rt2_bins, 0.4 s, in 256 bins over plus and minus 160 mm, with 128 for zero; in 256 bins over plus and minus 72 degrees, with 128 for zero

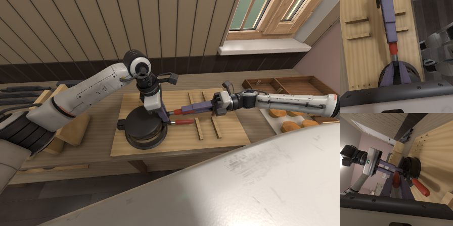R 394 -178 149, 24 95 -19, 17 -23 -96, 24. L 414 -97 116, -7 -24 -97, -97 25 1, 19. Base. Head -19 54. Camera 139 -24 534, 56 -19 -81, -32 -95 0

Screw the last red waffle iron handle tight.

0 128 128 128 128 128 128 184 128 128 128 128 128 128 255 128 128 128 128 128
